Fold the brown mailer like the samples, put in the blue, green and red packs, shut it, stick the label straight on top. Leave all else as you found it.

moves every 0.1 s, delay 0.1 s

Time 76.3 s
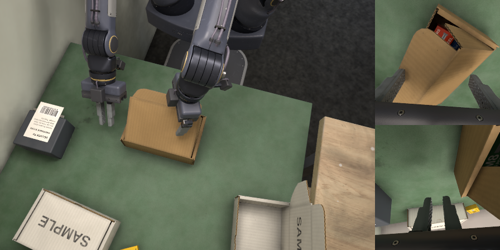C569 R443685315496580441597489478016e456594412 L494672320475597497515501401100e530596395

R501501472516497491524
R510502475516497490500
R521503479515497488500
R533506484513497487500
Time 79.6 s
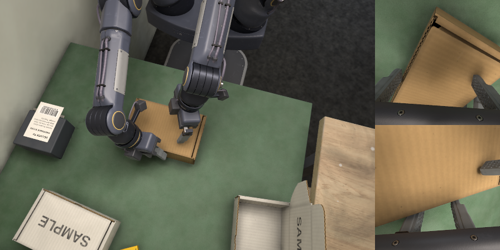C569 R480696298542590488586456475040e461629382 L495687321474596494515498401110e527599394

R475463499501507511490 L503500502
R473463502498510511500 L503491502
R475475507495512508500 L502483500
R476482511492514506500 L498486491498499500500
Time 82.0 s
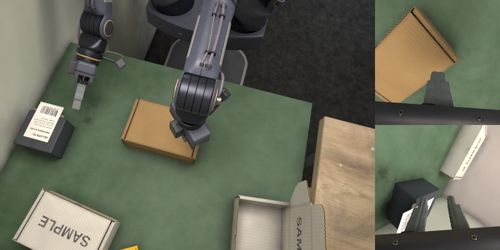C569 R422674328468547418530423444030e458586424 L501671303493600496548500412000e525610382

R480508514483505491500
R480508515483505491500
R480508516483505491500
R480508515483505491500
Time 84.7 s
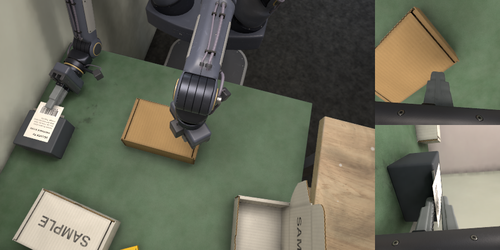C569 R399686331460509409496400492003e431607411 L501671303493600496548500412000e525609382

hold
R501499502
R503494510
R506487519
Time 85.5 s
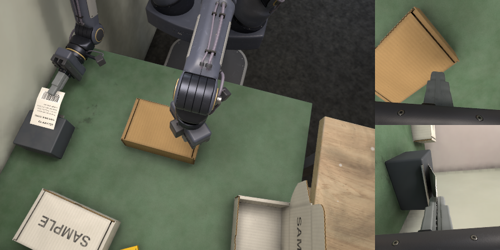C569 R402679341460509409496400491000e432600418 L501671303493600496548500412000e525609382

R504490514
R502496505
hold
R501499500
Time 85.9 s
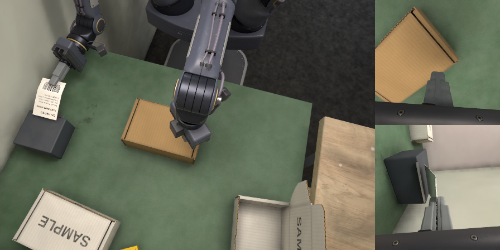C569 R403676346460509409496400491000e433596424 L501671303493600496548500412000e525609382

R505499500
R523499495e510500491
R544499490e517499484
R554498487e521499481
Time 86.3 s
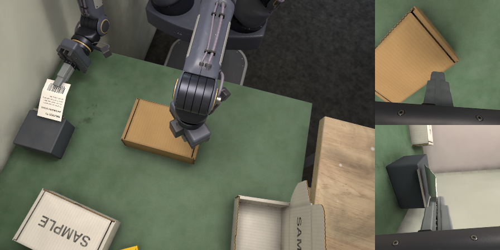C569 R412676343460509409496400492000e436596421 L501671303493600496548500412000e525609382

R555498487e522500481
R554499488e523502480
R555499488e526503480
R553498488
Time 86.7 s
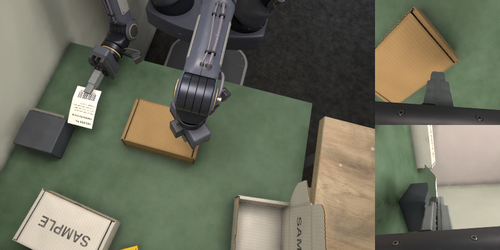C569 R436676338460509409496400491000e447596413 L501671303493600496548500412000e525609382

R554498488
R555498488
R554499488
R553499488
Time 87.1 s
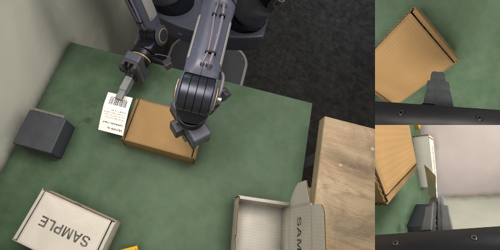C569 R458676332460509409496400491000e459598405 L501671303493600496548500412000e525609382

R554498487 L498500501
R554498487 L487504504
R551500489 L475509507
R538507492 L470512508e484514501
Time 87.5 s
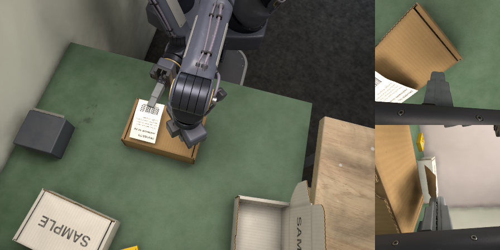C569 R479675327460509409496400491000e469600400 L498672304493600496548500412000e524610382

R525514495 L469513508
R512519501 L472514508
R505519505 L477516507
R501512505 L487520504
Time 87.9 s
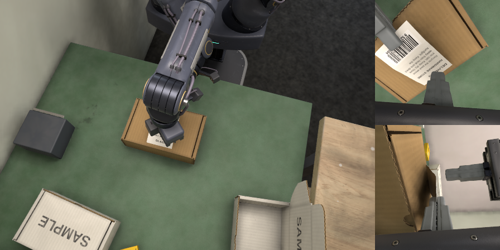C569 R488683326460509409496400491000e479608393 L484679307493600496548500412000e517617383

L495522502
L499521501
L500517501
L501509500
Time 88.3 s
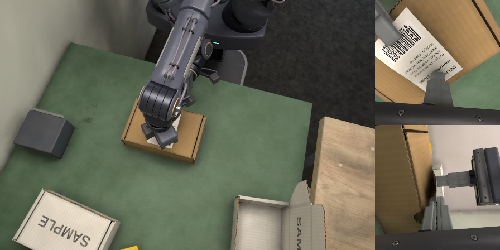C569 R488684326460509409496400492000e479608393 L482687307493600496548500412000e515619383

hold
hold
R500499501499500500512 L501505501500499500500
hold
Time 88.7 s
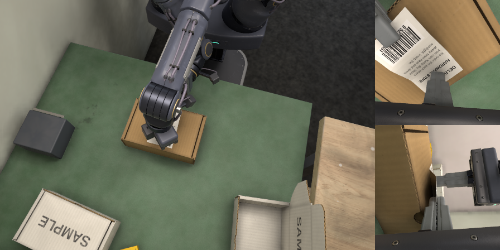C569 R488684326460509409497400491000e479609393 L482688307493600496548500412000e515619382

L501504501
hold
hold
hold
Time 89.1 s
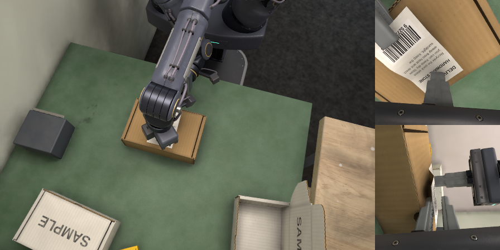C569 R488684326460509409497400492012e479609393 L483688307492600496549500413000e515619383

R502498507
R505497518
R504495526501500500538
R498494525503498500500
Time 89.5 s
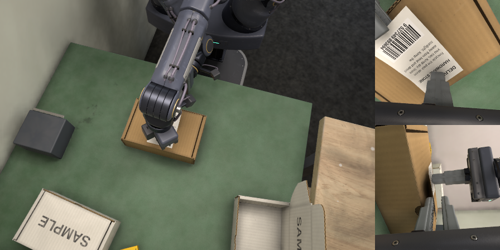C569 R489683331460509409496400492012e480608393 L483688307493600496549500413000e515619383

R486494520507495500500
R472493517511492500500
R463493514513490500500 L501500501
R461493514513490500500 L502494503
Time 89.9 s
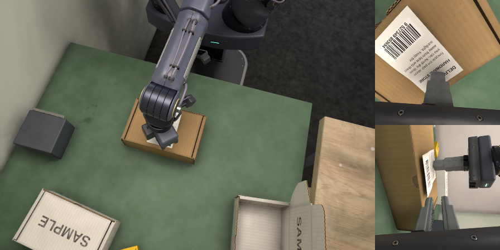C569 R479680340470522407498403477012e466596406 L483688307493600496549500413000e515619383

R461493514514490500500 L504491511
R461492515514489500500 L507493525e496481524
R471494513511491500500 L507500527e494484525
R485497507 L506505517
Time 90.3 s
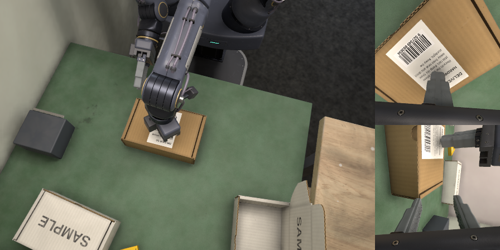C569 R464678345482538409502408461051e452588424 L484686314493600496549500413000e515615388

L504507505
L502504501
L501498502
L501493503
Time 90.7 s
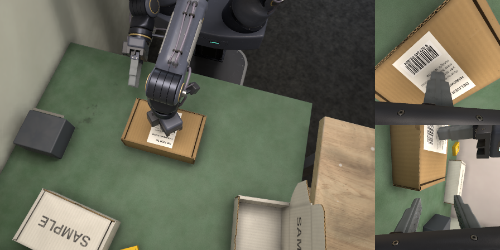C569 R462678346484541410503409458051e449586430 L485688316493600496549500413000e514612392

L504492512
L508495526
L509500528
L505505517
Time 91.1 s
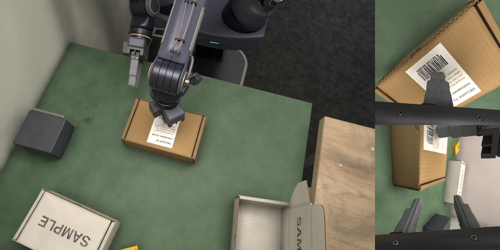C569 R462677346484541410503409458051e449586430 L488686325492600496549500413000e515606399

L502508506
L501505501
L501498501e498502500
L502490502e500499503
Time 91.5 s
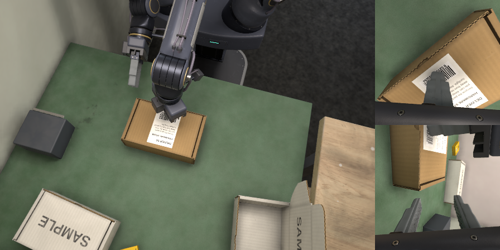C569 R462678346484541410503409458051e449586430 L488688326493600496549500413000e514606400

L507480503500500500540e505492504
L518471503500500500540e512485505
L528470502500500500540e517482506
L535474502500500500540e519481506
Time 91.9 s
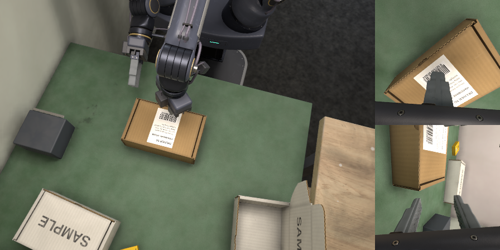C569 R462678346484541410503409458051e449586430 L495678327493600496549500413004e519600403

R501499501 L538479502500500500540e519482505
L541481503500500500531e521483504
L542482503e521485504
L541481502e521486503
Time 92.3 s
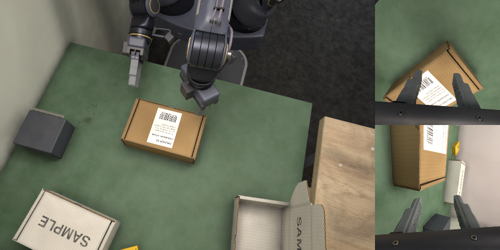C569 R462678346484541410503409458051e449586430 L509670328492600496549500413050e526594405

L531485502e516489502
L516493502e507496500
hold
hold
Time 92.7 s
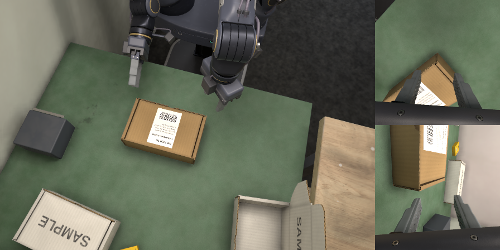C569 R462678346484541410503409458051e449586430 L520666328492600496549500413050e532589407

hold
hold
hold
hold
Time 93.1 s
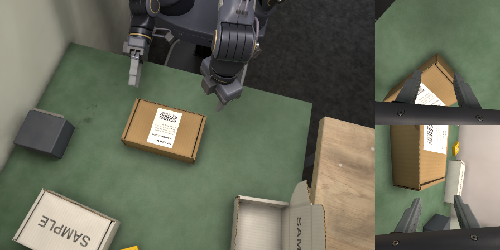C569 R462678346484541410503409458051e449586430 L520666328493600496549500413050e532590407

hold
hold
hold
hold
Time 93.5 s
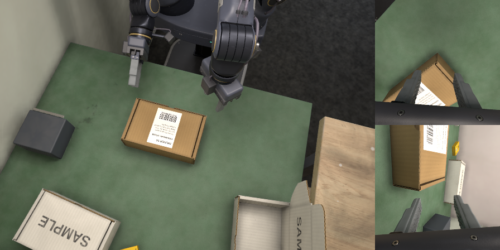C569 R462678346484541410503409458051e449586430 L520666328493600496549500413050e532590407

done
